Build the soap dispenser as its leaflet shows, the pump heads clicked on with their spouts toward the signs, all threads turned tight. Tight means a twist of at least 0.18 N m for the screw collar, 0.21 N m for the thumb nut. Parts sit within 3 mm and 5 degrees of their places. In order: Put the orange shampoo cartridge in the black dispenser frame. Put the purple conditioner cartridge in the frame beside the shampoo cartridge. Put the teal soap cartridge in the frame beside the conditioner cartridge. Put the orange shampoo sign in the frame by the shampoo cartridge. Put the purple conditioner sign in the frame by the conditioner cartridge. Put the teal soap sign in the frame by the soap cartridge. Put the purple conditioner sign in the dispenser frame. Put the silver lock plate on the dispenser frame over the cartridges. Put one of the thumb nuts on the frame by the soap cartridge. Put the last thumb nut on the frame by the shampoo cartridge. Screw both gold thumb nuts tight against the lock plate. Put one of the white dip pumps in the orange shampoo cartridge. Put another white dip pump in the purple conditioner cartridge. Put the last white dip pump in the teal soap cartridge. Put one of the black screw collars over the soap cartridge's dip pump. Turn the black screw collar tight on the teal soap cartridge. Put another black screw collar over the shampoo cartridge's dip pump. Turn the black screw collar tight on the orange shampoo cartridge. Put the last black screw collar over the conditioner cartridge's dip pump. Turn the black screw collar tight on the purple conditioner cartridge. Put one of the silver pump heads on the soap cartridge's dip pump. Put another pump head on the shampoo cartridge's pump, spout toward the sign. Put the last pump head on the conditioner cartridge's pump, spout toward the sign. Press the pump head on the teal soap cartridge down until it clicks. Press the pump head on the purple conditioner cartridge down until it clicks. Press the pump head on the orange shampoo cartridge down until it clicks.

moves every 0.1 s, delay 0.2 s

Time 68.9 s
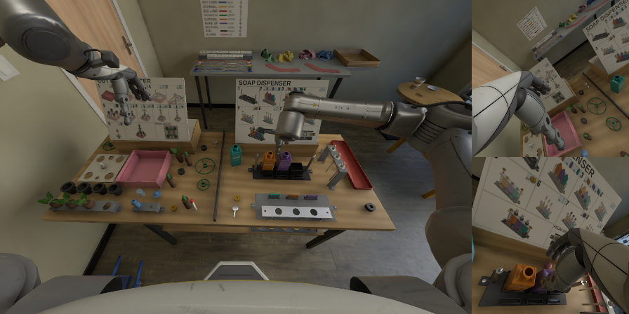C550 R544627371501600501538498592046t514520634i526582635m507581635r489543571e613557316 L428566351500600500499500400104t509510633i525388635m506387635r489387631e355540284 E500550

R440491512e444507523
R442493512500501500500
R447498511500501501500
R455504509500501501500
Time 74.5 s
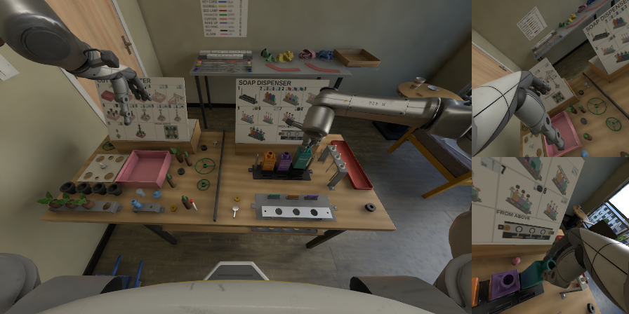C550 R576627367501600500567499574017t516532634i526563635m506567635r489546560e629548302 L428565351500600500499500400104t509510633i525388635m506387635r489387631e355540284 E500550

Rt500528489
Rt500528489
Rt500528490
Rt500528490
R500499499501500500500t500528490
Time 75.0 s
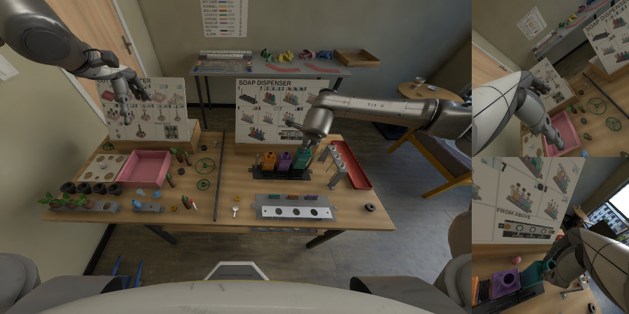C550 R576627367501600500567499574017t516532634i526563635m506567635r489546560e629549303 L428566351500600500499500400104t509510633i525388635m506387635r489387631e355540284 E500550

R499500500501499499500t500528490
R499502500501499499500t500528489
R500505499t500529489
R500510498t499529489
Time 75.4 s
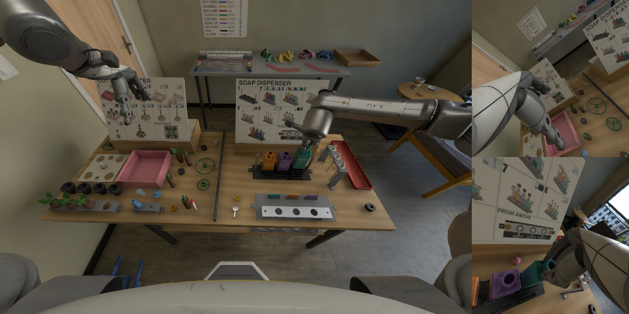C550 R576627368502600501566498575017t516532634i525563635m506567635r489546560e628549303 L428565351500600500499500400104t509510633i525388635m506387635r489387631e355540284 E500550

R500513499t499528490
R500516499t499528490
R500518499t499528489
R501520498t499529489
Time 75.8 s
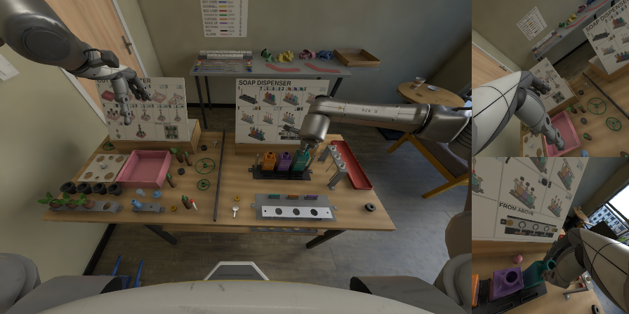C550 R576632368502600502566498575017t516532634i525563635m506567635r489546560e628551304 L428565351500600500499500400104t509510633i525388635m506387635r489387631e355540284 E500550

R501520499t499529489
R501519499t499529489
R502518499t499529489
R502516498t503529489m500486494
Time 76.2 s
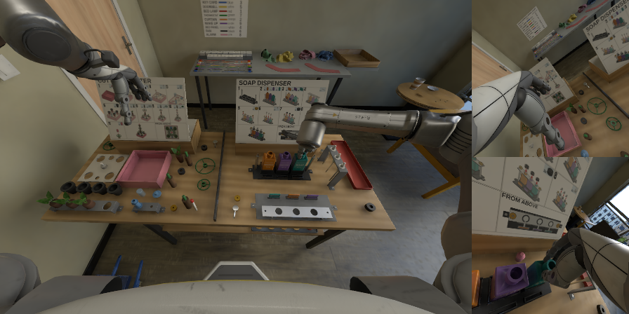C550 R576638368502600502566498575017t515532634i525562635m506567634r489546560e627555305 L428566351500600500499500400104t509510633i525388635m506387635r489387631e356540284 E500550

Rt503529489
R501511499t503529489
R501507499t503529489
R501502499t503529489
